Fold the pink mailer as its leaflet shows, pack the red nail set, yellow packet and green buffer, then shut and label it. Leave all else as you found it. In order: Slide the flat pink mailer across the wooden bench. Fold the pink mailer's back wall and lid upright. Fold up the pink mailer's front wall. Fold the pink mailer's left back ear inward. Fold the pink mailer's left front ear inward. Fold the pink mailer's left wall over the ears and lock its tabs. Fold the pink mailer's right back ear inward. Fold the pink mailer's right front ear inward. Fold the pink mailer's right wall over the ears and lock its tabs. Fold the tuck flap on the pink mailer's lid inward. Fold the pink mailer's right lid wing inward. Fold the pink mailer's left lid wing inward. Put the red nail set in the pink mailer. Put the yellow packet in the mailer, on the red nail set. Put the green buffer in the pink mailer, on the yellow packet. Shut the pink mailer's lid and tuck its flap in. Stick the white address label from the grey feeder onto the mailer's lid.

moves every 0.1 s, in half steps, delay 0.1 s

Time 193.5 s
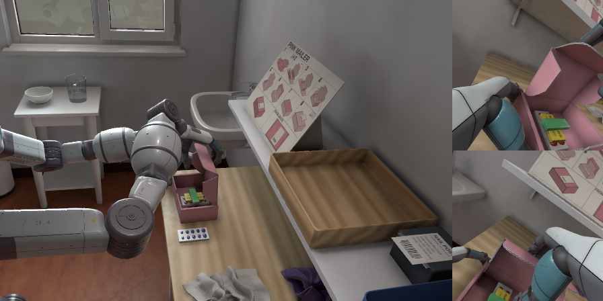C531 R489694553508600502596491527079t521508654i530608655m506608655e454670431 L483731575521553418403500475119t521522646i530364649m506370654e335724591

R435514484495500514500i500499500e500510493
R439520486495500514500i500498500m500498500e498514497
R448526487495500514500
R459526488497500512500i500497500 Lt501496502i500504502
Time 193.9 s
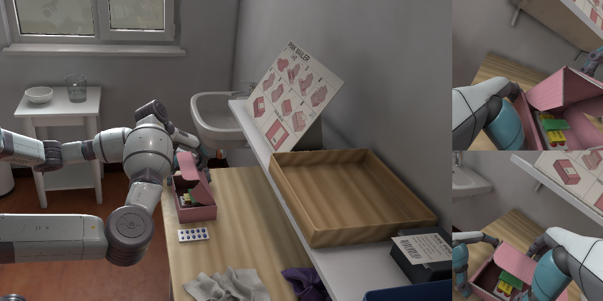C531 R476698549500600500596500527080t521508654i530609655m506609655e453673429 L483731575521553418403500475119t520523646i530364649m507371655e335724591

R475518494
R490506497498500504500i500497500m501497500
hold
hold
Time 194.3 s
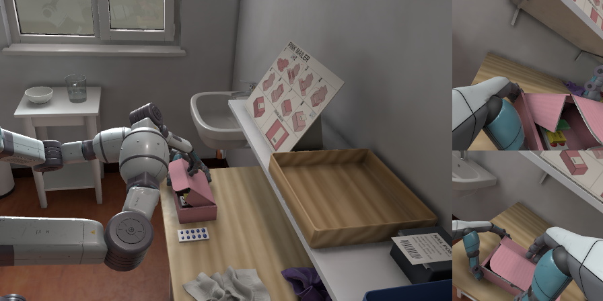C531 R471701548495600499596505527080t521508654i530607655m506608655e453675429 L483731575521553418403500476119t520524646i530364649m507371655e336724591

Rt501507500 Lt502495501i499505501m499508501
Rt503525500m500498499
Rt502523501
Rt502521501
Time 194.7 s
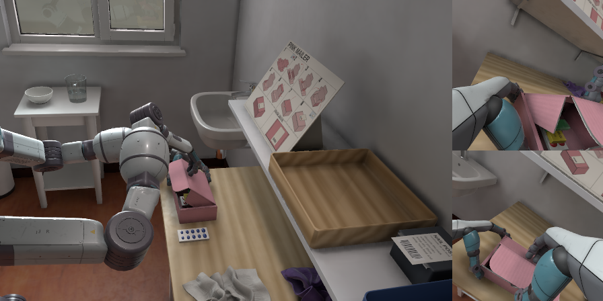C531 R471701548495600499596505527060t523527654i530607655m506607654e453675429 L483731575521553418403500476119t521523646i530365649m506371655e336724591

Rt502520499
Rt502516499m500499500
hold
hold
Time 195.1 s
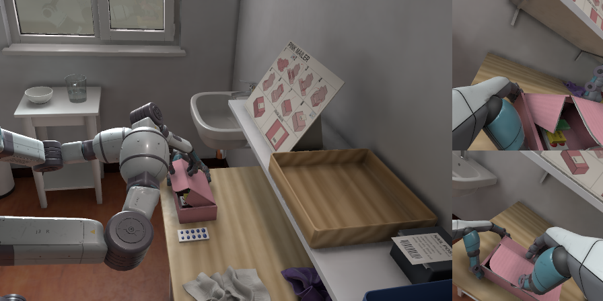C531 R471701548495600499596505527040t526546654i530607655m506607654e453675429 L483731575521553418403501475119t521523646i530365649m506371655e335724591

Rt500501500
hold
Ri500498500
hold
R500504500500500497500
R492514499505502476500
R485526496510502460500
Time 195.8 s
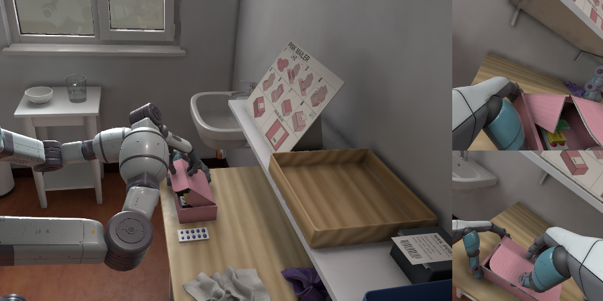C531 R471702548502600500596498526039t526547654i530606655m506606654e453676428 L483731575521553418403500475119t521523646i530365649m506371655e335724591

R492530496511500462500t500501499m500499500e504514475
R507528500507500472500t499502498
R524522505502500493500t498500498
R529520508499500508500t497502498
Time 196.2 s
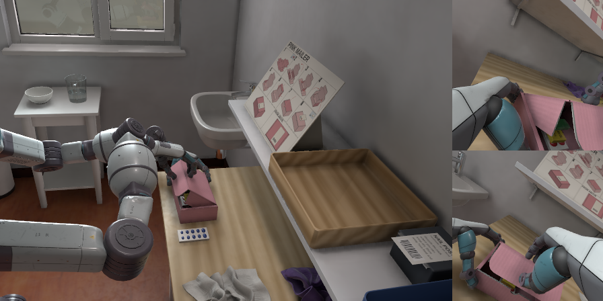C531 R473707548521598506594478525039t525546653i530605655m506606654e454678425 L483731575521553418403500475119t522523646i529365649m506371655e335724591

R522524506498500504500t497507497
R507530502501500492500t498514495 Lt498496501m500509501
R495536496505500484500
R489540496506500481500e498518487
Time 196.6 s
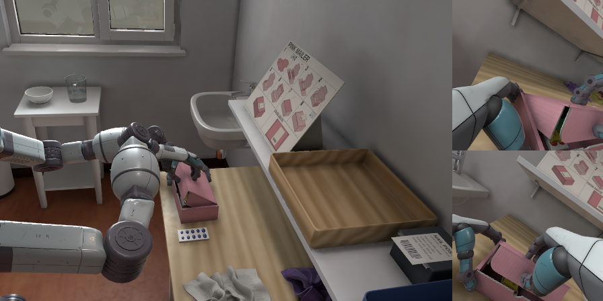C531 R474711549525596507593474525036t522550651i530606654m506607654e453681424 L483731575522553418403500475119t522522646i529365649m506371655e335724591

R489544496504500482500t498500502e497516490
R489540496503500488500t498501502
R495528496t499503501
Rt499508498
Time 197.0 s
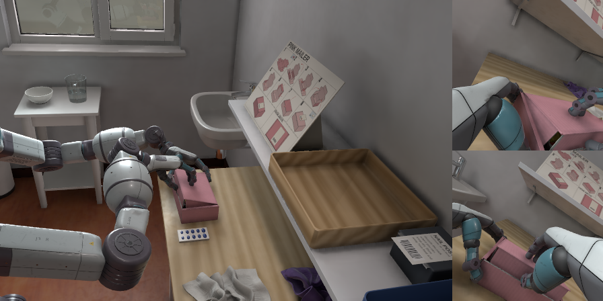C531 R472718548535593510590463524040t520546654i530606655m506607654e452684422 L483731575522553418403500475119t522522646i529365649m506371655e335724591

R503504500t500512496
Rt499509497
hold
R496502498495500514500 Lt497496501i502504502
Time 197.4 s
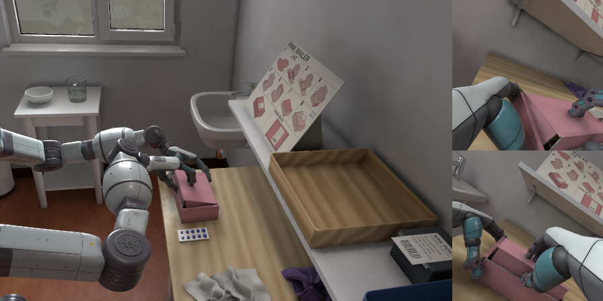C531 R472718548535593509590464524038t520548653i530606655m506608654e452684423 L483731575522553418403500474119t522522646i529365649m506371655e335724591

R488498497492500526500
R483494498491498532500
R482494499492498533500t499497500e500496507
R489500498491500534500t499494501e498496511
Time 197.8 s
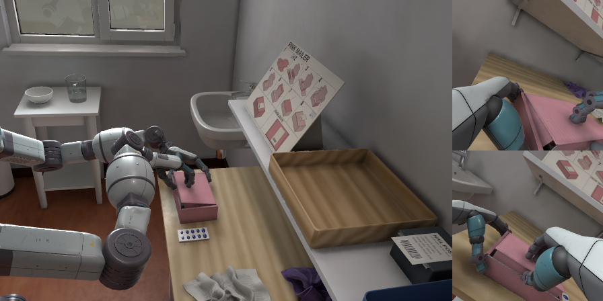C531 R468717547515599504595484527033t519554651i530605655m506608654e452684424 L483731575522553418403500475119t520522646i531364649m506371655e335724591

R496506501491500532500e497500512
R500510500496500521500
Lt501496501i500504501
Ri500498500m500498500
